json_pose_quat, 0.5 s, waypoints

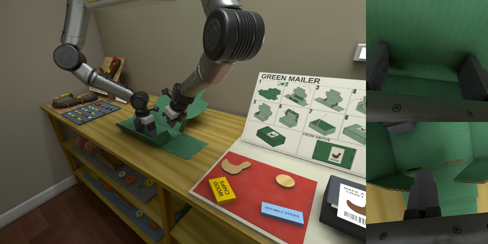R 2 -122 103, 8 51 -86, 99 -14 0, 0. L -12 32 15, 0 0 -100, -11 -99 0, 90. Base. Camera -560 -604 478, 72 53 -45, 56 -82 -7
{"right": {"position": [0.002, -0.122, 0.103], "rotation": [0.173, -0.729, -0.630, -0.203], "gripper": 0.000}, "left": {"position": [-0.012, 0.032, 0.015], "rotation": [0.000, 0.998, -0.057, 0.000], "gripper": 0.090}, "base": [0.000, 0.000, 0.000]}

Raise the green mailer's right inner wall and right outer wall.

{"right": {"position": [0.001, -0.185, 0.079], "rotation": [0.095, -0.886, -0.429, -0.145]}, "left": {"position": [-0.012, 0.032, 0.009], "rotation": [0.000, 0.998, -0.059, 0.000]}}
